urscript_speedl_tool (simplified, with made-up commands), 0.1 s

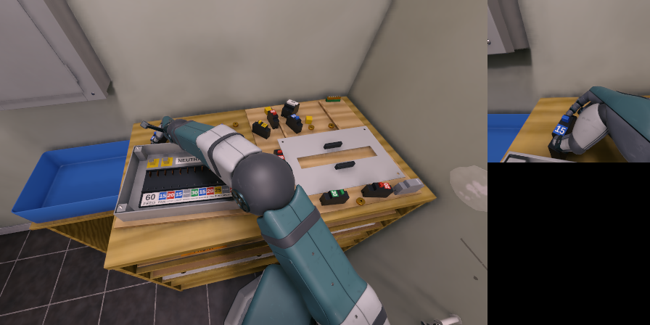R -333 531 538, -71 70 4, 6 0 100, 27, tips 15 18 124, 15 74 125, 7 45 63. Base. Head 29 53. Camera 597, 0 79 61, 100 0 0

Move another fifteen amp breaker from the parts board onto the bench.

speedl(in_tool([-0.017, -0.006, 0.010, 0.04, 0.01, 0.01]), a=5)
rq_move(223)
set_thumb([0.000, 0.000, 0.000])
set_index([0.000, 0.000, 0.000])
set_middle([0.000, 0.000, 0.000])
set_base([0.000, 0.000, 0.00])
set_head([0.00, 0.00])
